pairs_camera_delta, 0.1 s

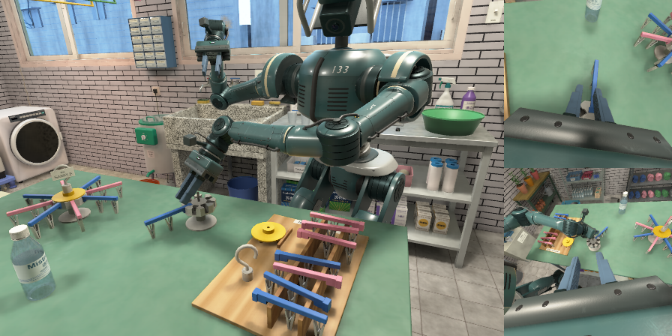R -131 -307 979, -2 86 -50, -100 2 6, 30. L -179 76 797, -54 84 -7, -55 -29 78, 21. Base. Camera 462, -4 -93 -37

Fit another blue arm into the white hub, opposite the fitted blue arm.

R: position x=+0 y=+0 z=+0 | L: position x=+37 y=-6 z=-33 rotation rx=-0.2 ry=+6.7 rz=+3.6 grip=+5 | base forward=+0 left=+0 turn_left=+0.0
